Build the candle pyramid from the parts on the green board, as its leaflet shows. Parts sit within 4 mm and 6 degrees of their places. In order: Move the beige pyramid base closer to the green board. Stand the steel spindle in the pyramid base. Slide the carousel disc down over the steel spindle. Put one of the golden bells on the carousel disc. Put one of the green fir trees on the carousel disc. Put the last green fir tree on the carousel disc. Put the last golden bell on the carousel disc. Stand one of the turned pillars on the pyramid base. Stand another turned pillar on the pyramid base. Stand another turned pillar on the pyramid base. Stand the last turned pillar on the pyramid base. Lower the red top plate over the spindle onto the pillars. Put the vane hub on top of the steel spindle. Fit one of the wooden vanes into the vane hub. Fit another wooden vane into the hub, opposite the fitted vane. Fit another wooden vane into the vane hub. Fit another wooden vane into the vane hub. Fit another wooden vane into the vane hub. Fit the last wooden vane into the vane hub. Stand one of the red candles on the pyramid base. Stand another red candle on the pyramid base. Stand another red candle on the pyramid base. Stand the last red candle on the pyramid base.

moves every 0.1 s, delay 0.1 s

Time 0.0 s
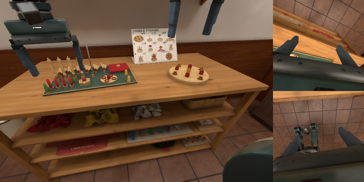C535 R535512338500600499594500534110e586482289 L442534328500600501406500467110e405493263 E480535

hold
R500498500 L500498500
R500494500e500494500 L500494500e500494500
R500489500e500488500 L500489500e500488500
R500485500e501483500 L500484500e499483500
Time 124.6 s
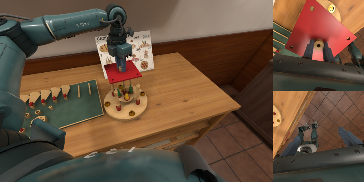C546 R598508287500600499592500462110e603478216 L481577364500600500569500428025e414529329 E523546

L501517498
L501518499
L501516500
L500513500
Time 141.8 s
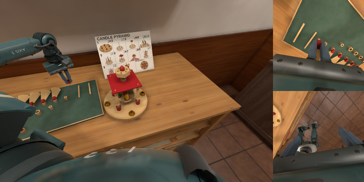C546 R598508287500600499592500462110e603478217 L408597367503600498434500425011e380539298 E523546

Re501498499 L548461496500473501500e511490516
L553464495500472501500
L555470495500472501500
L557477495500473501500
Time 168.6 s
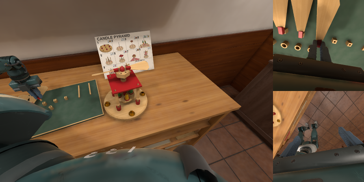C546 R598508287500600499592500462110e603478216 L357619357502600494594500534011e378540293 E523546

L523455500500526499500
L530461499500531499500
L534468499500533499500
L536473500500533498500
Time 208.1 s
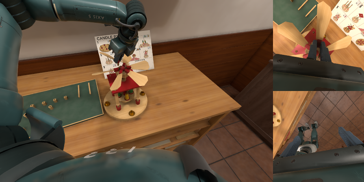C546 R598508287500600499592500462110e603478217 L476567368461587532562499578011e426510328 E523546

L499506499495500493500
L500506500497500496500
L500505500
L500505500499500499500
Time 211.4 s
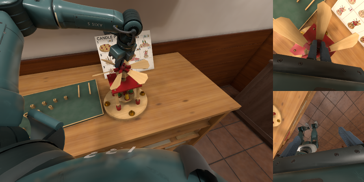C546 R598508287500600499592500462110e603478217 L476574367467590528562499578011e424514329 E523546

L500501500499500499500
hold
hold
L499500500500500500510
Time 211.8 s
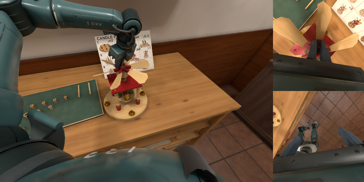C546 R598508287500600499592500462110e603478217 L476574367468591527562499578011e423514329 E523546

L499500500500500500505
hold
hold
hold
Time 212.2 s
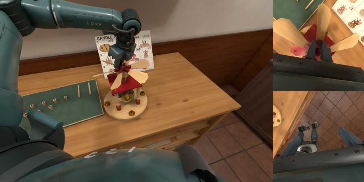C546 R598508287500600499592500462110e603478217 L476574367468591527562499578016e423514329 E523546

hold
L502495499
L506486496
L507473495
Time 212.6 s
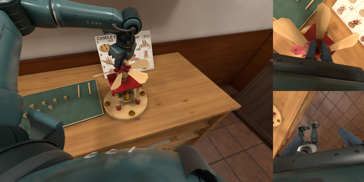C546 R598508287500600499592500462110e603478217 L477573367468591526562499578016e423513329 E523546

L506462496
L504462497500500500540e504481493
L502469499500500500540e503485494
L500481500500500500540
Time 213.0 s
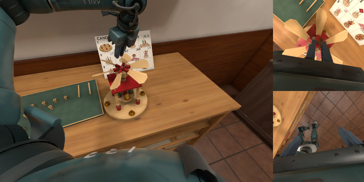C546 R598508287500600499592500462110e603478217 L479557365468591527562499578021e425507327 E523546

L500492500500500500540
L500499500500500500535
L500500500
hold
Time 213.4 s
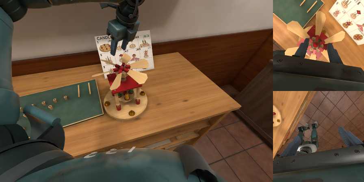C546 R598508287500600499592500462110e603478217 L479554365468591527562499578057e425505326 E523546

hold
hold
hold
R501500499500501500500
R503500498500503500500
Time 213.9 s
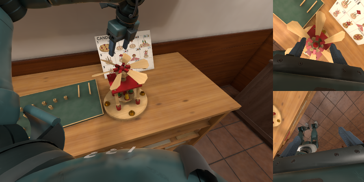C546 R598508287500600499592500462110e603478217 L479554365468591527562499578069e425505326 E523546

R505500496501505500500
R507500493501508500500
R510500490501512500500 L500500500
R512500488501515500500
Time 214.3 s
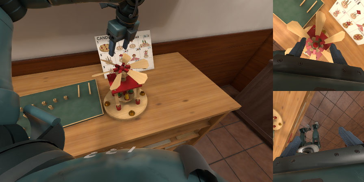C546 R601508285500600500588500453110e603479214 L479554365468591527562499578069e425505326 E523546

R514500487502517500500
R516501484502519501500
R517503482502522502500
R518505480501525502500
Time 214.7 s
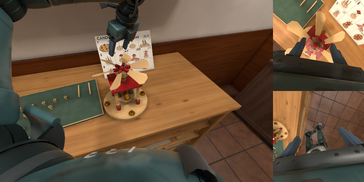C546 R607508278499600503571503430110e605481207 L479554365468591527562499578069e425505326 E523546

R519506479501527502500
R519508478502528503500e509514478
R518510478502529504500e510518478
R518514477501531505500
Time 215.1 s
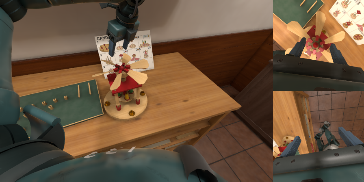C546 R616511269497600507536507407110e608486198 L479554365468591527562499578069e425505326 E523546

R517516478501532506500
R515518479500532507500
R512521481500533508500e510525481
R510524484499533508500e512529483
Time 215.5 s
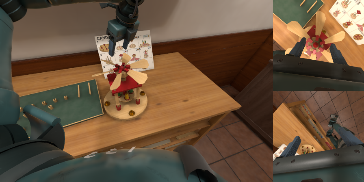C546 R623518259492599511487509401110e611494188 L479554365468591527562499578069e425505326 E523546

R508526487498533509500e511529486
R505527490497532510500e510529489
R501527493496531510500e510530492
R498529497496531510500e510532494
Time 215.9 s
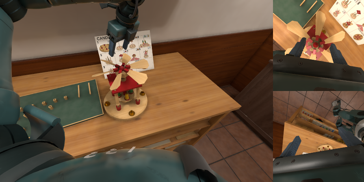C546 R626530254484598514440502420110e616508181 L479554365468591527562499578069e425505326 E523546

R495528502495530510500e510530499
R493527506494528510500e511530504
R490527509493527509500e511531507
R487525512492526508500e511530511
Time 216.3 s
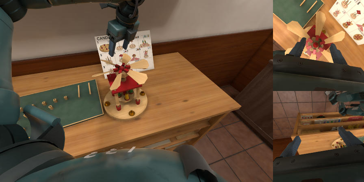C546 R623543255476596515412485454110e621522181 L479554365468591527562499578069e425505326 E523546

R485522514492524507500e511528515
R484520516492522506500e511524518
R483518519492522504500e510524522
R483515520492521501500e509520525 Le501499500
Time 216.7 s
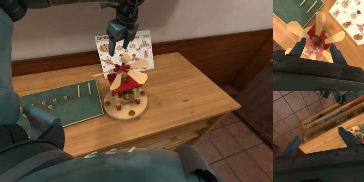C546 R617552262472595513404473491110e626534187 L479554365468591527562499578069e425505326 E523546

R482512521492520499500e509516527
R482508522493519497500e508511529
R482506522494518496500e506507530
R482504521496517494500e505503529
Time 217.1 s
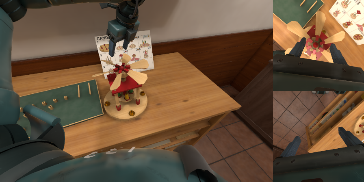C546 R609557271477597510406476522110e629541199 L479554365468591527562499578069e425505326 E523546

R483502520497516493500e503499530
R484499519498516493500e502497530
R485497518500515492500e501495528
R486497516501514492500e500493525
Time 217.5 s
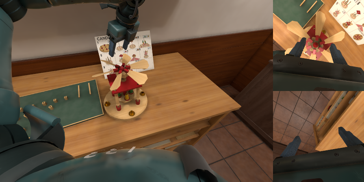C546 R601558280491599510412487546110e631542213 L479554365468591527562499578069e425505326 E523546

R486495514502513492500e500490523
R488495512502512492500e498490522
R490495511502511493500e497489518
R491495509503510494500e498489514
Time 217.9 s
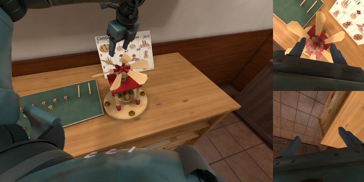C546 R596556286505599512422496562110e630538224 L479554365468591527562499578069e425505326 E523546

R492495508504509494500e497491514
R493495507503507495500e498493512
R495496505503505496500e498493508
R496497504502504497500e499495506
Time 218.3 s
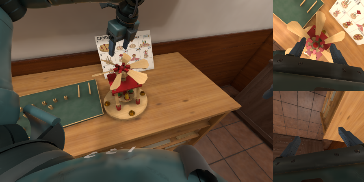C546 R592554289515597516430499571110e629533230 L479554365468591527562499578069e425505326 E523546

R497498502501503498500e499497505
R498499501501502498500
hold
hold
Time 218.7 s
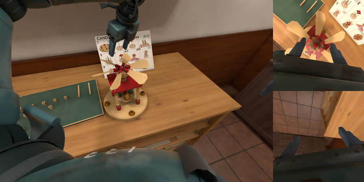C546 R591553290520597517433500574110e628531233 L479554365468591527562499578069e425505326 E523546

hold
B500501503
B499503510
R500500501 B497505521
B495508533
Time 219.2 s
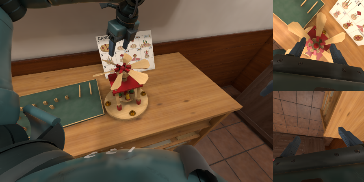C546 R591553290519597517433500574110e628531233 L479554365468591527562499578069e425505326 E523546

B494511543
B493514552
B491516560
B490517567
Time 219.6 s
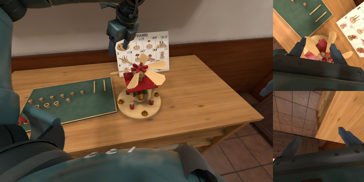C546 R591553290519597517433500574110e628531233 L479554365468591527562499578069e425505326 E523546

B490518571
B489519575
B489519576
B488519577
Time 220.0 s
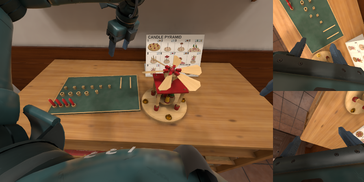C546 R591553290519597517433500574110e628531233 L479554365468591527562499578069e425505326 E523546

B489519575
B490518572
B491516566
B491515558
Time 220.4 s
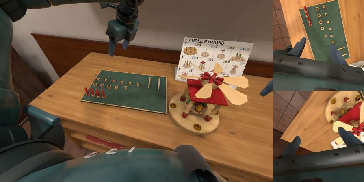C546 R591553290520597517433500574110e629531233 L479554365468591527562499578069e425505326 E523546

B492513550
B494511541
B496508531
B498505521
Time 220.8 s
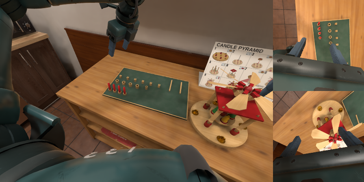C546 R591553290520597517433501574110e629531233 L479554365469591527563499578069e425505326 E523546

B499502509
B500501506
B502503513
B505506525
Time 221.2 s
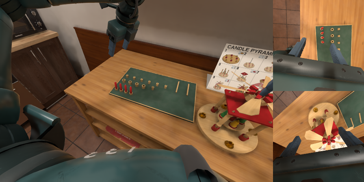C546 R591553290520597517433500574110e628531233 L479554365468591527563499578069e425505326 E523546

B507509536
B508511546
B509513555
B510515563
